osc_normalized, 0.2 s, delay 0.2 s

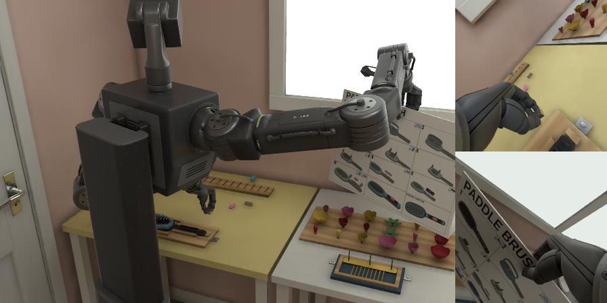R 558 -403 1283, 0 0 -100, 100 0 0, 0, tips 12 30 105, 16 42 105, 4 41 103, -11 38 102, -23 41 92. L 322 138 887, 0 -1 -100, -99 -13 0, 7, tips 13 -29 104, 21 -48 106, 5 -49 105, -9 -35 47, -18 -35 43. Base. Camera -708 -958 1758, 66 64 -40, 68 -73 -4

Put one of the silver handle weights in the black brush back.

[0.000, 0.000, 0.000, 0.000, 0.000, 0.000, 1.00, 0.000, 0.000, 0.000, 0.000, 0.000, 0.000, 0.000, 0.000, 0.000, 0.000, 0.000, 0.000, 0.000, 0.000, 0.000, -0.052, 0.016, -0.108, 0.006, 0.009, 0.041, 1.00, 0.000, 0.000, 0.000, 0.000, 0.000, 0.000, 0.000, 0.000, 0.000, 0.000, 0.000, 0.000, 0.000, 0.000, 0.000, 0.000, 0.000, 0.000]
